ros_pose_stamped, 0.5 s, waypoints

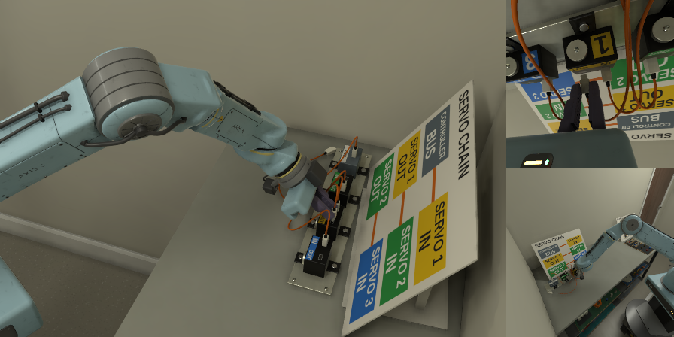R 686 -295 75, 34 -63 -70, 88 47 1, 12. Camera 96 -732 855, 49 54 -69, 74 -68 -1
pose: {position: {x: 0.6862, y: -0.2947, z: 0.0753}, orientation: {x: 0.474, y: 0.790, z: -0.197, w: 0.334}}
gripper: {position: 0.0119}

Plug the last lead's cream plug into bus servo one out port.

pose: {position: {x: 0.6858, y: -0.2940, z: 0.0683}, orientation: {x: 0.474, y: 0.790, z: -0.196, w: 0.335}}
gripper: {position: 0.0000}
